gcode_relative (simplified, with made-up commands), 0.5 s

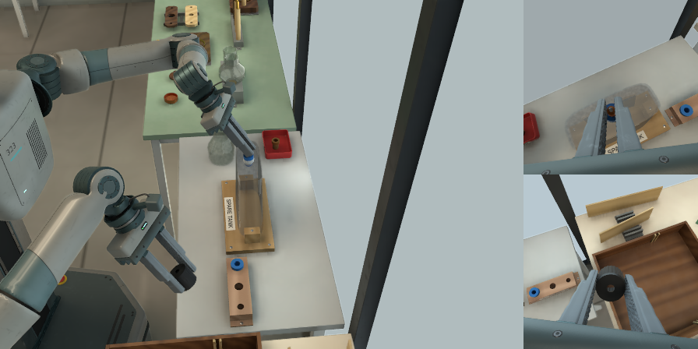R 597 -322 364, 53 -8 -85, -27 -96 -8, 40. L 661 180 275, 58 -5 -81, -9 -100 0, 13. Camera 824 -950 1272, -8 72 -69, 99 12 1

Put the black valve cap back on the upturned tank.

T1 G91 G1 X0.0 Y0.0 Z0.0 A0.0 B0.0 C0.0 S28.5
T2 G91 G1 X-0.2 Y0.1 Z-1.2 A0.0 B0.0 C0.0 S28.6
